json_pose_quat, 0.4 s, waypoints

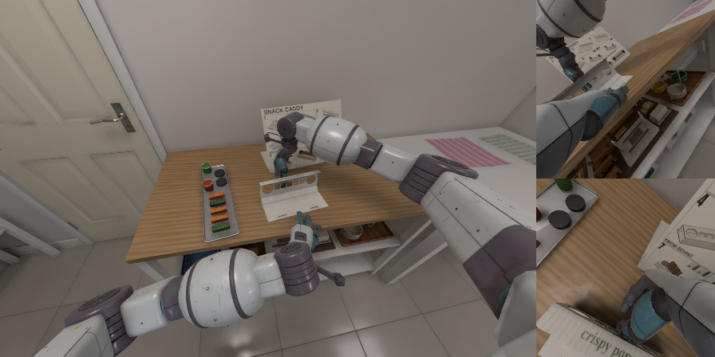R 736 -243 839, -64 4 -77, 77 1 -64, 17, tips 22 40 153, 30 77 155, 6 77 154. L 460 -207 781, 10 -6 -99, -88 45 -12, 35, tips 72 -128 92, 37 -177 119, 6 -189 126. Camera 217 -22 1389, 70 -20 -68, -27 -96 0
{"right": {"position": [0.736, -0.243, 0.839], "rotation": [0.255, -0.668, -0.662, 0.226], "gripper": 0.017, "thumb": [0.022, 0.040, 0.153], "index": [0.030, 0.077, 0.155], "middle": [0.006, 0.077, 0.154]}, "left": {"position": [0.460, -0.207, 0.781], "rotation": [0.027, -0.521, 0.852, -0.052], "gripper": 0.035, "thumb": [0.072, -0.128, 0.092], "index": [0.037, -0.177, 0.119], "middle": [0.006, -0.189, 0.126]}}

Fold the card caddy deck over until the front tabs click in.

{"right": {"position": [0.705, -0.244, 0.847], "rotation": [0.253, -0.665, -0.665, 0.226], "gripper": 0.009, "thumb": [0.022, 0.049, 0.151], "index": [0.030, 0.072, 0.153], "middle": [0.006, 0.076, 0.154]}, "left": {"position": [0.460, -0.206, 0.759], "rotation": [0.027, -0.521, 0.852, -0.051], "middle": [0.006, -0.191, 0.125]}}
